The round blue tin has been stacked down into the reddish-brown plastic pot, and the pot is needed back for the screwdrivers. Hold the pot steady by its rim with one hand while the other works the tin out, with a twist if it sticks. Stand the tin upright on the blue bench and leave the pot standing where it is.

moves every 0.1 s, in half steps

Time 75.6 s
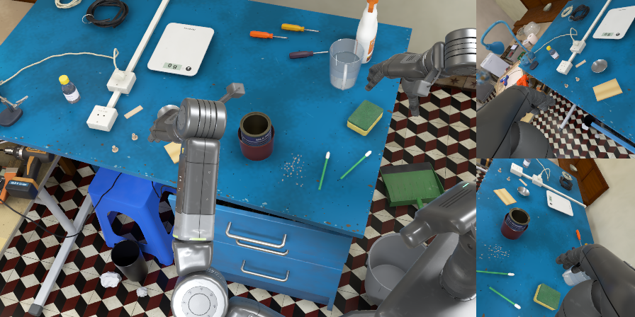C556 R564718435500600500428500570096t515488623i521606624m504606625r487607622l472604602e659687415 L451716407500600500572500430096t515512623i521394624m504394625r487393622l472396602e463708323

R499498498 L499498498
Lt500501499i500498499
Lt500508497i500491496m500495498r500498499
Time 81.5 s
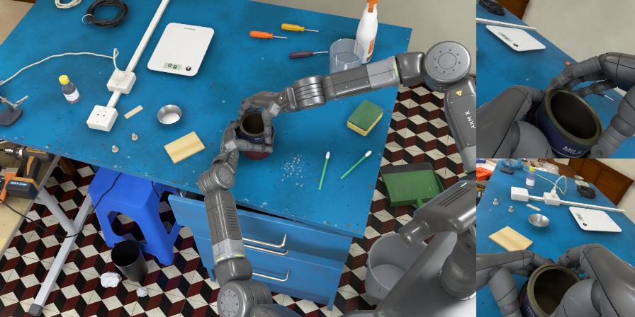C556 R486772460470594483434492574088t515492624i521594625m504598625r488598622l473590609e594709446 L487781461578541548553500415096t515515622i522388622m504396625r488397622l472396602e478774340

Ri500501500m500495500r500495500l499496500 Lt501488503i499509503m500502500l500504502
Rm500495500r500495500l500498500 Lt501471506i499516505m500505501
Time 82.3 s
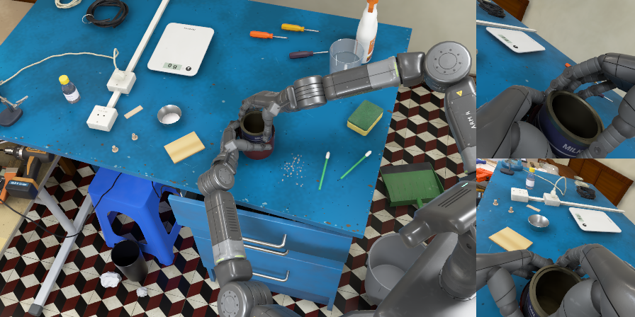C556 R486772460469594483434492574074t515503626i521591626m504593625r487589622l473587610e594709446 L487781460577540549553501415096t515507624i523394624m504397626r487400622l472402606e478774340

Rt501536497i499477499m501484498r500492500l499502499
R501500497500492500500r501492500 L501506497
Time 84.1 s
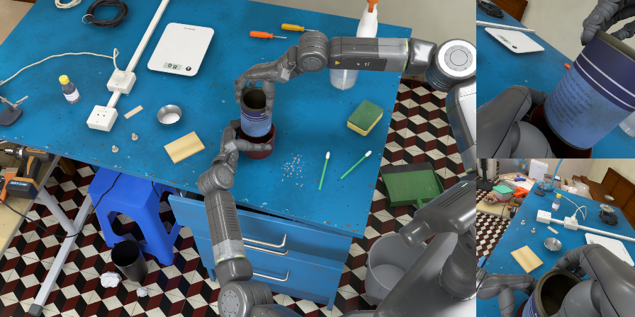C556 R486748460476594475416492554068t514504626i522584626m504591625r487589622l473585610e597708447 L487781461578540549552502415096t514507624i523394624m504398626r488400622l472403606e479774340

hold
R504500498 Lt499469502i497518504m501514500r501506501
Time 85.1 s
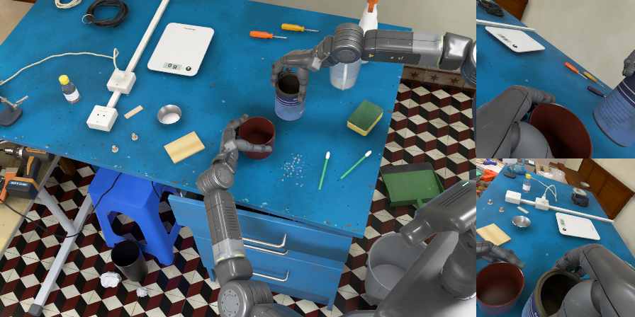C556 R510754476476595482425493566068t514505626i522584626m504591625r487590622l473586610e616708448 L486781460578541548552500415096t515515622i523388622m504390623r488391620l472397603e478773340

R521582509503508497500e507506501 L455466469t500517489i497483484m500483488r500487491l498481484
R506568500e494500500 L440456460t499514489i499486488m500489491r500488490l499488489
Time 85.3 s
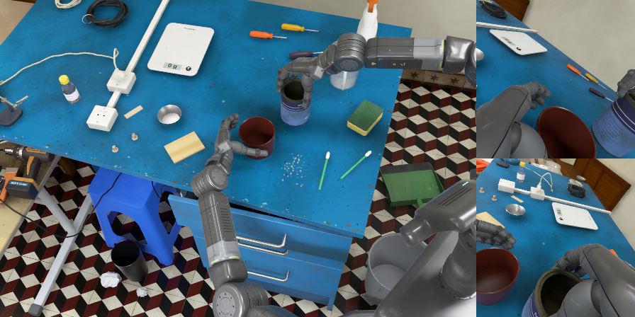C556 R513763478476596484428494569068t514505626i522584626m504591625r487590622l473586610e618709448 L482778458578541548552500415096t515527615i521377611m504380617r488381614l471384593e475772338

R500548496e489498500 L429446454t500508492i500493495m500489491
R501528497e493506503 L428446452t500504495r500491493l499496495
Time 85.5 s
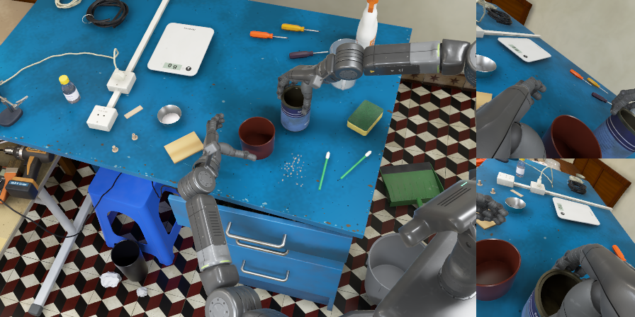C556 R513769477476596484428494569068t514505626i522584626m504591625r487590622l473586610e617709448 L474773453578541548552500415096t515535608i521370606m504373611r488375609l470378588e471769335

R501516497e495510504 L445456460t501502498l499496496
R501510497e494506502 L463470474t500501499
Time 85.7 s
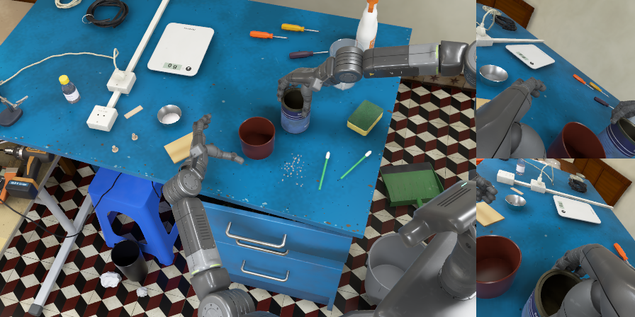C556 R513771478476596484428494569068t514505626i522584626m504591625r487590622l473586610e617710449 L468768449578541548552500415096t515536606i521370606m504370608r488370605l470376585e469767332

R501504497e494500500 L484484487
hold
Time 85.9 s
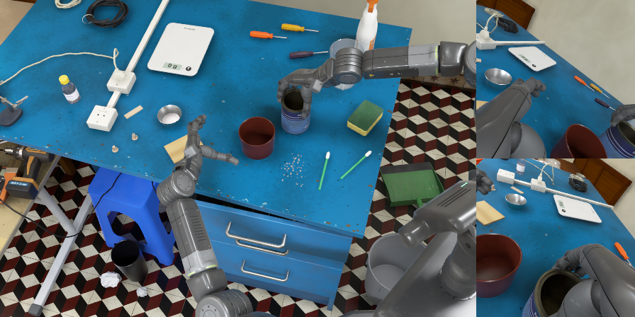C556 R513772478476596484428493569068t515505626i522584626m504591625r487590622l473586610e617710449 L465766447578541548552500415096t515536606i521370606m504370608r488369604l470376585e468766332

L501496497
hold
hold
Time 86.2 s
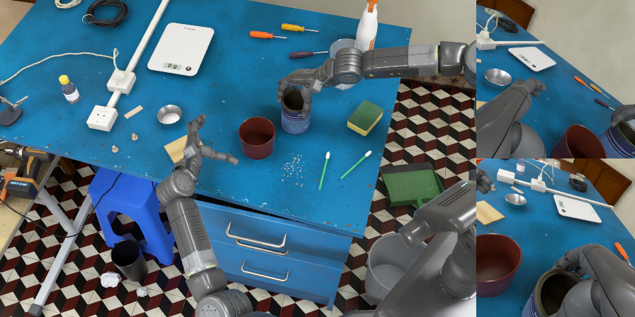C556 R513772478477596484428493569068t515505626i522585626m504591625r487590622l473586610e616710449 L465766447578540548552500415096t515536606i521370606m504370608r488369604l470376585e468766332

hold
R501502497t500517501i499493500m500493500r501495500l500501500
Rt499500500i500499500m500499500r500499500l500499500
Rt500499500i500501500m500501500r500501500l500501500
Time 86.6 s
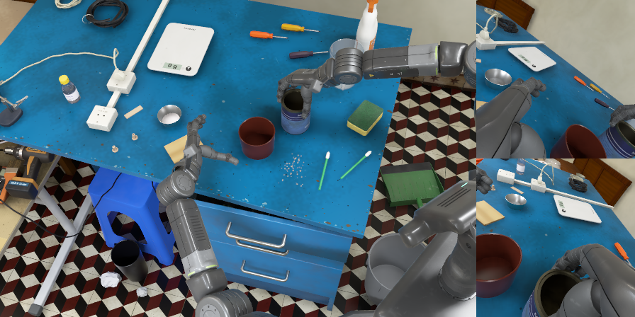C556 R513772478476596485428493569071t515502626i522585626m504591625r487590622l473586610e616710449 L465766447578541548552500415096t515536606i521370606m504370608r488369604l470376585e468766332

R501500497t500499500i500502500m500502500r500502500l500502499
R501496497t500499500i500502500m500502500r500503500
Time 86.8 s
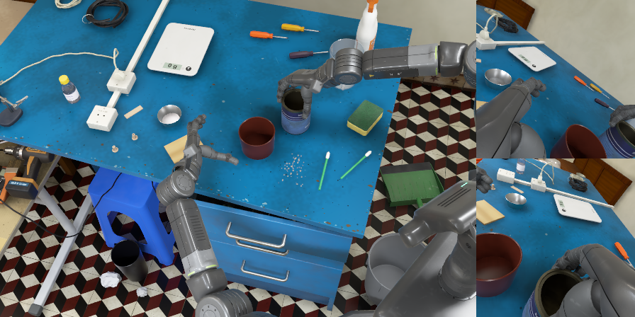C556 R513772478477596484428494569073t516501626i522587626m504593625r487591622l473587610e616710449 L465766447578541548552500415096t515536606i521370606m504370608r488369604l470376585e468766332

R501490497t499499500i500503500m500503500r500503500l500503499
R498480496t499492499i500513500m500512500r500510500l500510496
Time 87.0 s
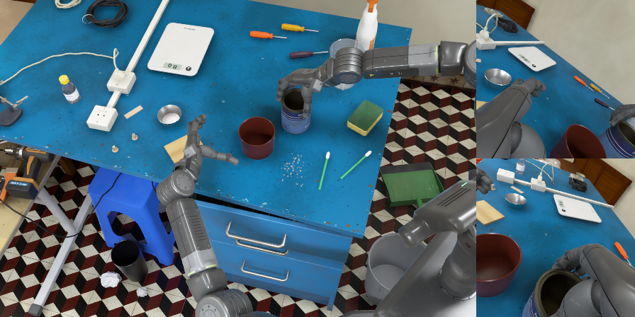C556 R513772478477596484428494569077t515500626i522589626m504595625r487594622l473590609e617709449 L465766448578541548552500415096t515536606i521370606m504370608r488369604l470376585e468766332

R498466496t500490498i499514499m500513500r501513500l500513495
R503446497t500491498i499511498l500511495
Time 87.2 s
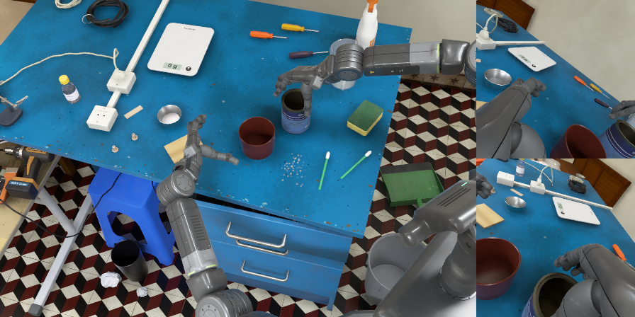C556 R513768478477596484428494569094t515493625i521600626m504605626r487604622l473599605e617708448 L465766448578541548552500415096t515536606i521370606m504370608r488369604l470376585e468766332

R507428495t500494498i499506498r500505500l499507497
R519416494i500506498r500502500l499504498
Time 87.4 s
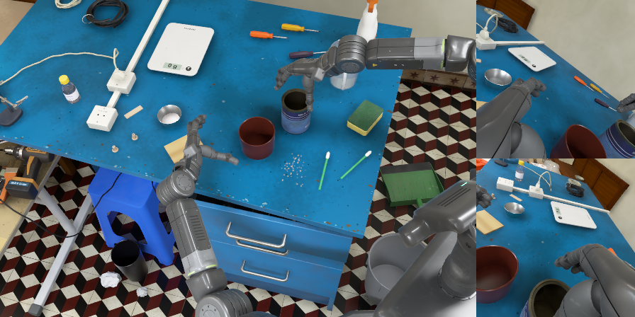C556 R514760477476596484428493569096t515489623i521602626m504606625r487606622l472603603e618706447 L465766447578541548552500415096t515536606i521370606m504370608r488369604l470376585e468766332

R529414492
R529432492t500499500
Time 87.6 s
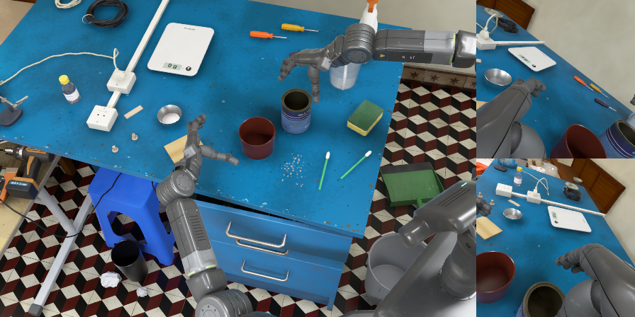C556 R517751477476596485428493569096t515488623i521603625m504606625r487607622l472604602e622704446 L465766447578541548552500415096t515536606i521370606m504370608r488369604l470376585e468766332

R521456493
R511480495
